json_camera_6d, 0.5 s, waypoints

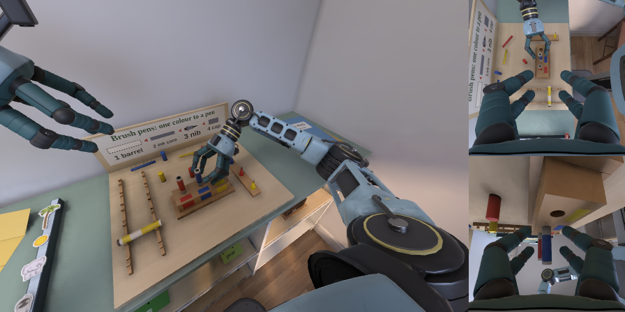R -93 57 494, -54 84 0, 72 46 -52, 44, tips 19 -30 131, 19 30 131, -19 29 131, -19 -30 131. L -217 -45 251, 49 42 76, 51 57 -64, 39, tips 19 28 131, 19 -28 131, -19 -28 131, -19 28 131. Base. Camera 469, 0 -75 -67
{"right": {"position": [-0.093, 0.057, 0.494], "rotation": [0.440, 0.277, 0.854, 0.718, 0.462, -0.520], "gripper": 0.044, "thumb": [0.019, -0.030, 0.131], "index": [0.019, 0.030, 0.131], "middle": [-0.019, 0.029, 0.131], "ring": [-0.019, -0.030, 0.131]}, "left": {"position": [-0.217, -0.045, 0.251], "rotation": [0.705, -0.706, -0.066, 0.511, 0.571, -0.643], "gripper": 0.039, "thumb": [0.019, 0.028, 0.131], "index": [0.019, -0.028, 0.131], "middle": [-0.019, -0.028, 0.131], "ring": [-0.019, 0.028, 0.131]}, "base": [0.000, 0.000, 0.000]}

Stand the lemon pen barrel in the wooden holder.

{"right": {"position": [-0.079, 0.018, 0.435], "rotation": [0.024, -0.049, 0.998, 0.839, 0.544, 0.006], "gripper": 0.043, "thumb": [0.019, -0.030, 0.131], "index": [0.019, 0.030, 0.131], "middle": [-0.019, 0.029, 0.131], "ring": [-0.019, -0.030, 0.131]}, "left": {"position": [-0.217, -0.045, 0.251], "rotation": [0.706, -0.705, -0.066, 0.511, 0.571, -0.643], "gripper": 0.039, "thumb": [0.019, 0.028, 0.131], "index": [0.019, -0.028, 0.131], "middle": [-0.019, -0.028, 0.131], "ring": [-0.019, 0.028, 0.131]}, "base": [0.000, 0.000, 0.000]}
